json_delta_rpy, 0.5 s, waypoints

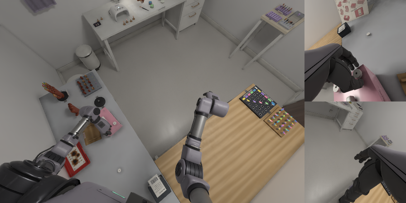R 597 -185 315, 0 0 -100, 100 0 0, 96, tips 15 -12 123, 26 105 124, 5 106 125, -16 106 122, -40 102 103. L 199 386 133, 0 1 -100, 40 92 1, 34, tips 15 -22 124, 23 -71 125, 5 -70 125, -11 -40 64, -27 -37 58. Base. Camera 212 21 1052, 34 14 -93, 38 -93 0

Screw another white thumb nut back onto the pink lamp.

{"left": {"position": {"x": 1.0, "y": -1.2, "z": 0.6}, "rotation": {"roll": -0.4, "pitch": -0.3, "yaw": 59.7}, "grip": 0.33, "thumb": {"thumb_x": -0.1, "thumb_y": -1.4, "thumb_z": -0.1}, "index": {"index_x": 0.1, "index_y": -0.6, "index_z": -0.7}, "middle": {"middle_x": 0.0, "middle_y": 0.2, "middle_z": 0.1}, "ring": {"ring_x": -0.2, "ring_y": -0.2, "ring_z": 1.5}, "little": {"little_x": -0.4, "little_y": 0.1, "little_z": 1.3}}, "base": {"forward": 0.0, "left": 0.1, "turn_left": 0.0}}
